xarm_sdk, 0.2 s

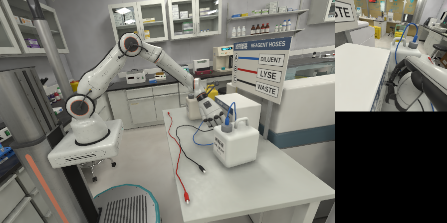R 762 -51 66, 46 -9 -89, -19 -98 0, 2, tips 22 49 155, 28 81 157, 9 64 89, -14 62 79, -31 59 72. Base. Camera 370 -725 495, 11 92 -38, 98 -17 -11
arm.set_servo_cartesian([762.2, -51.1, 66.3, -179.8, -27.6, -11.1])
arm.set_gripper_position(13)
arm.move_thumb(21.6, 48.8, 154.6)
arm.move_index(28.5, 80.6, 156.7)
arm.move_middle(9.2, 63.7, 89.2)
arm.move_ring(-14.1, 61.5, 79.2)
arm.move_little(-31.2, 59.2, 72.1)
base.move(0.0, 0.0, 0.0)

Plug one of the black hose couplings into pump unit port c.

arm.set_servo_cartesian([761.8, -51.5, 65.3, -179.7, -27.6, -11.1])
arm.set_gripper_position(36)
arm.move_thumb(21.6, 45.3, 154.5)
arm.move_index(28.0, 85.6, 156.7)
arm.move_middle(9.2, 63.6, 90.3)
arm.move_ring(-14.3, 61.9, 78.6)
arm.move_little(-30.5, 59.2, 72.2)
base.move(0.1, 0.0, 0.0)
